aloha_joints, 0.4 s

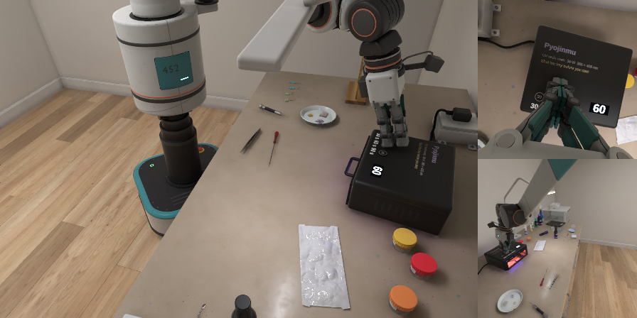R joints -15 64 125 7 71 -22, 864 260 857, 28 20 -94, 59 -81 0, 0. Torso joints 126. Camera 1249 -271 1281, -71 32 -63, 44 90 -4
[-0.267, 1.113, 2.180, 0.127, 1.243, -0.386, 0.00, 0.126]

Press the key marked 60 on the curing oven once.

[-0.263, 1.071, 2.179, 0.128, 1.244, -0.391, 0.28, 0.126]
